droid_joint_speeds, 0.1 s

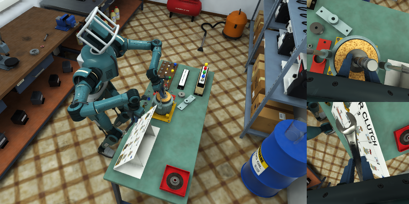R joints 127 64 -109 100 -72 101 -43, 430 -346 1101, 0 0 -100, 98 -20 0, 17. L joints 88 25 -94 107 -123 83 85, 505 51 946, 49 0 -87, 1 -100 0, 28. Torso joints 385. Base. Camera 737 -1047 2150, -18 63 -76, 95 32 4

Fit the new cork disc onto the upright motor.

[0.00, 0.00, 0.00, 0.00, 0.00, 0.00, 0.00, 1.00, 0.00, -0.02, -0.01, -0.03, 0.00, 0.01, -0.01, 0.64, 0.000, 0.000, 0.000, 0.00]
